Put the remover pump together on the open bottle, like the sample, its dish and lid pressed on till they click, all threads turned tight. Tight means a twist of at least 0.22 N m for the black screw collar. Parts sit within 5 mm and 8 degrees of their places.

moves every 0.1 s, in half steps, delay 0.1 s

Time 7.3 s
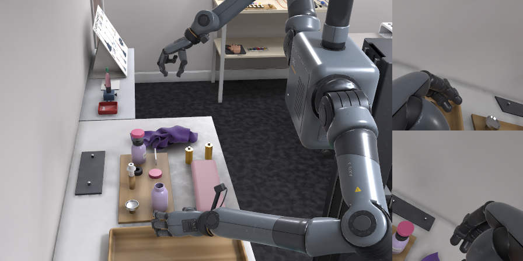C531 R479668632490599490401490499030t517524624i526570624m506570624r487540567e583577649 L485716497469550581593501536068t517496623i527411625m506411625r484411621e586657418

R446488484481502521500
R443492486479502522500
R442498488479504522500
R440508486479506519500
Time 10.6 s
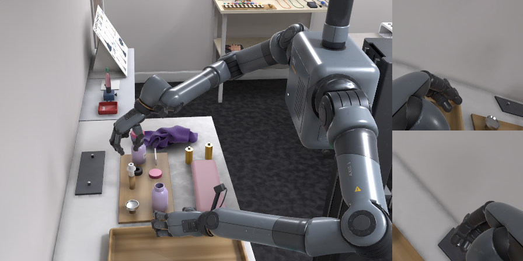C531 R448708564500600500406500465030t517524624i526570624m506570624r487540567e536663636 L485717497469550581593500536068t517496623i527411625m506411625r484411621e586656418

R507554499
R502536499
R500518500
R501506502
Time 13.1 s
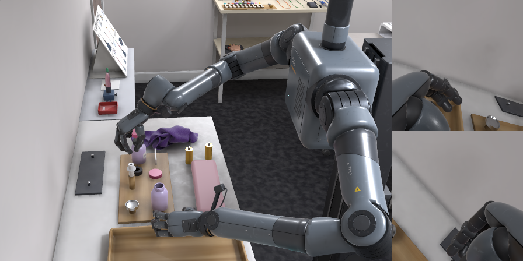C531 R450706563500600500406500465010t517531624i524553625m506561624r487540567e536662637 L485717497469550581593500536068t517496623i527411625m506411625r484411621e586656418

R568466431t500503501m500496501r500500501
R579482417t499500501m500497501r500500501
R576488422t499503500m500496500
R561492439500500500500t500505500m500495500e490512475
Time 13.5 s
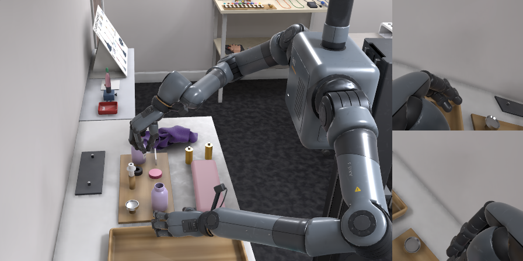C531 R465696548500600500406500465000t517537624i524551625m506556625r487540567e535664634 L485717497469550581593500536068t517496623i527411625m506411625r484411621e586656418

R541496458
R521498478t501502499i500498499m500499499
Rt501510496i500494497m500495497r500500498
Rt501511496r500500497
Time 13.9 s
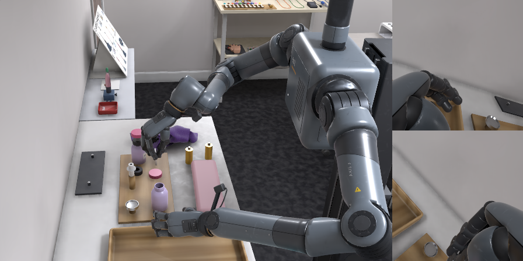C531 R472695540500600500406500465000t517540624i524552625m506552624r487540567e533666630 L485717497469550581593500536068t517496623i527411625m506411625r484411621e586656418

Rt500504499i500498499m500499500r500500497
R500496500i500498500r500500498
R497482502t501498500i500503500m500505501
R491472507t500489501i501512501m500513501r500500502
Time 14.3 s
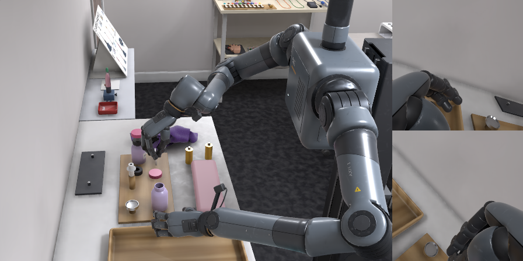C531 R472694540500600500406500465000t516541623i524552625m506551624r487540564e533666630 L485717497469550581593500536068t517496623i527411625m506411625r484411621e586656418

R470494529t500484501i501514501m500517501r500500503
R444526552t500485500i501515500m500515500
R428546567m500509500
R423554574
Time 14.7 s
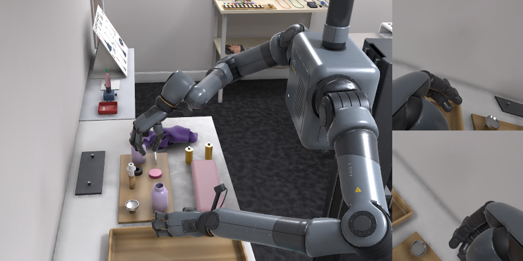C531 R464695548500600500406500465025t517526624i525567625m506568624r487540566e533664632 L485716497469550581593500536068t517496623i527411625m506411625r484411621e586656418

R425552570t500498500
R434546562501500502500
R450534547
R465524533
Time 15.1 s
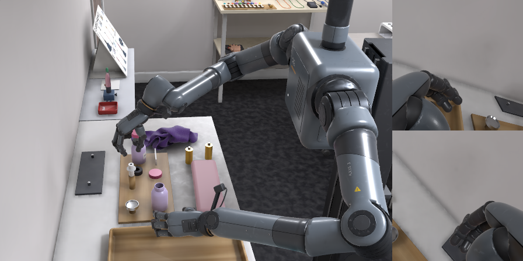C531 R449706562500600500406500465030t517523623i526570625m506570624r487540566e535663635 L485717497469550581593500536068t517496623i527411625m506411625r484411621e586656418

R484512515
hold
hold
R500498500
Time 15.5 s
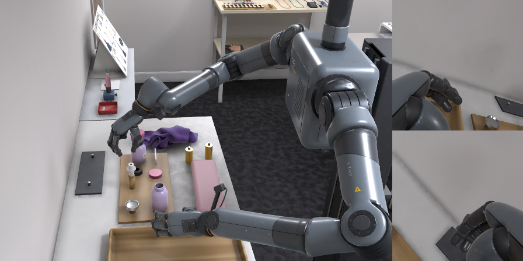C531 R445708565500600500406500465030t517523623i526570625m506570624r487540566e535663635 L485717497469550581593500536068t517496623i527411625m506411625r484411621e586656418

R500502500
R509518498
R519536495
R521546494e513514500
R516550495
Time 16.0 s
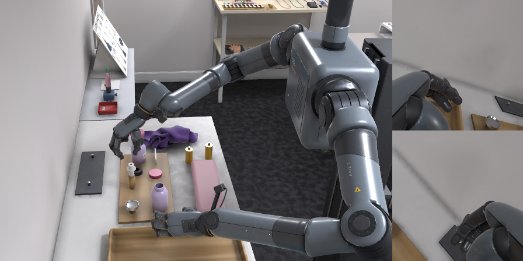C531 R447712565500600500406500465030t517523623i526570625m506570624r487540566e537665635 L485717497469550581593500536068t517496623i527411625m506411625r484411621e586656418

R509544498
R503532498
R499516498
hold
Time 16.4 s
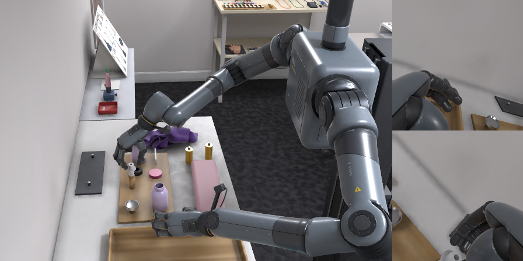C531 R449721564500600500406500465030t517523623i526570625m506570624r487540566e538668634 L485717497469550581593500536068t517496623i527411625m506411625r484411621e586656418

hold
hold
R501500502t500505500i500495500m500495500
hold
Rt500505500m500495500
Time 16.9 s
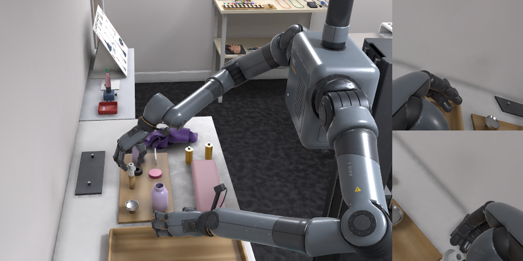C531 R449722564500600500406500465030t517523623i526570625m506570624r487540566e539668634 L485717497469550581593500536068t517496623i527411625m506411625r484411621e586656418

Rt500504500i500495500m500495500
Rt500504500i500495500m500495500
Rt500504500i500495500m500495500
Rt500504500i500495500m500495500
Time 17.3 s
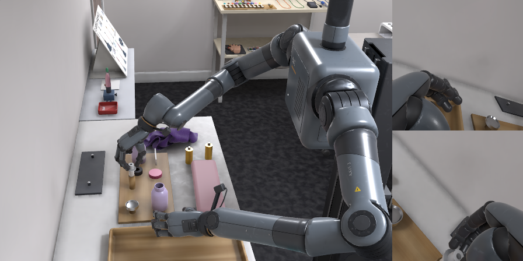C531 R449722564500600500406500465016t517530623i525562625m506563625r487540566e539668634 L485717497469550581593500536068t517496623i527411625m506411625r484411621e586656418

Rt500504500i500495500m500495500
Rt500499500i500495500m500500499
hold
Rt501509498i500497499m500495498
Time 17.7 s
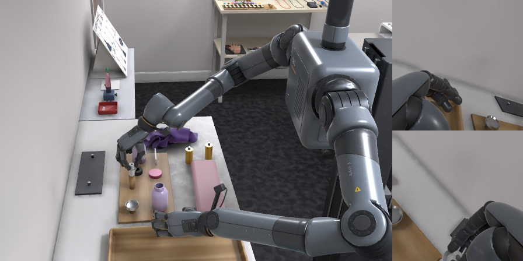C531 R449722564499600500406500465011t517531624i524558625m506560625r487540566e539668634 L485717497469550581593500536068t517496623i527411625m506411625r484411621e586656418

Rt502516495i500494497m500491497r500500497
Rt501513496i500496498m500493498
Rt501514496i500494498m500493498
Rm500493497r500500497
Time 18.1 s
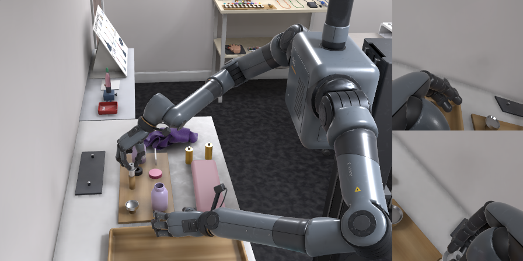C531 R449722564500600500406500465009t517533623i524557625m506559625r487540564e539668634 L485717497469550581593500536068t517496623i527411625m506411625r484411621e586656418

Rr500500497
Rm500492497
Rr500500497
hold
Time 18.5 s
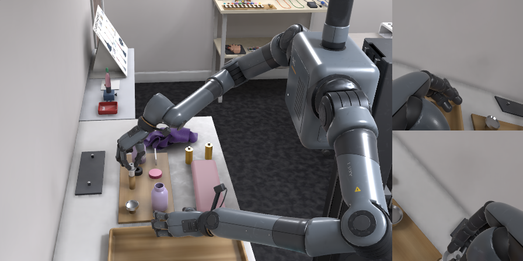C531 R449722564499600500406500465009t517533624i524557625m506559625r487540561e539668634 L485717497469550581593500536068t517496623i527411625m506411625r484411621e586656418

R500488500
R500468500r500501498
R500450500
R500440500
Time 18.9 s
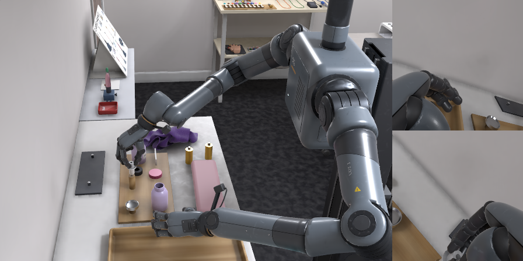C531 R449719564500600500406500465008t517533623i524557625m506559625r487541559e538667635 L485717497469550581593500536068t517496623i527411625m506411625r484411621e586656418

R503428495t501514495i499493497r500501499
R510416490
R529424469m500492496r500501499e485478504
R557450440t502516495i499492497m500491496r500501499e489494493
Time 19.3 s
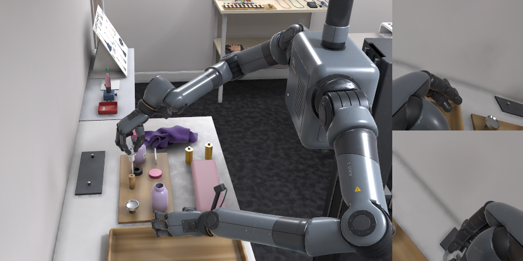C531 R450704563499600500406499465008t517534623i524557625m506559625r487542557e536662637 L485717497469550581593500536068t517496623i527411625m506411625r484411621e586656418

R576474422t502518494i499491497
R579482417499500498500m500490495
R571490429
R551494449
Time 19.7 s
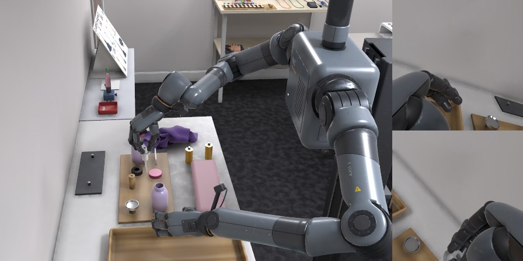C531 R465696548500600500406500465008t517534623i524557625m506559625r486543556e534664634 L485716497469550581593500536068t517496623i527411625m506411625r484411621e586656418

R529496469
R513498487
hold
hold
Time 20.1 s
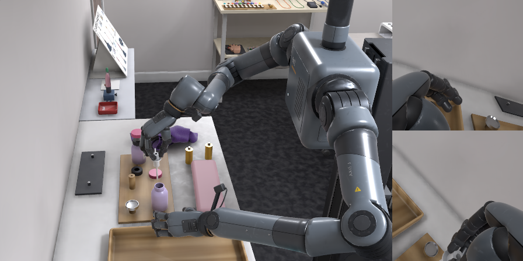C531 R472695540500600500406500465007t517534623i524557625m506559625r486543556e533666630 L485717497469550581593500536068t517496623i527411625m506411625r484411621e586656418

R506524498
R512550496500500503500
R512570496
R504578499e520520502
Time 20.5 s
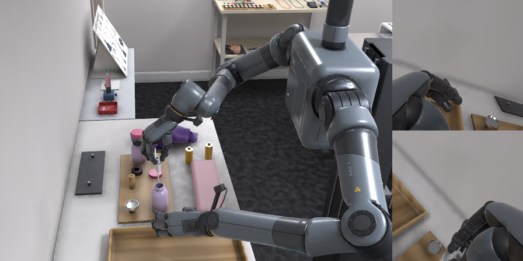C531 R474700540500600500406500465007t517534623i524557625m506559625r486543556e535668630 L485717497469550581593500536068t517496623i527411625m506411625r484411621e586656418

R501574502
R501560502
R503546500
R502532499
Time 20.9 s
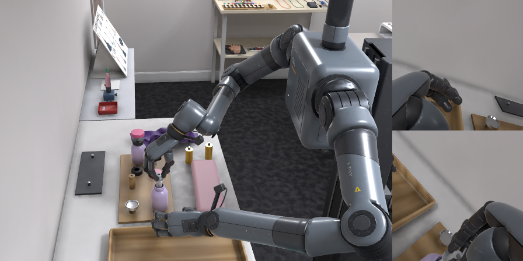C531 R474714539499600500406499465007t517534623i524557625m506559625r486543556e539672629 L485717497469550581593500536068t517496623i527411625m506411625r484411621e586656418

R500518500
hold
hold
Rt501514496i499493497m500493497 L496504524500498500500
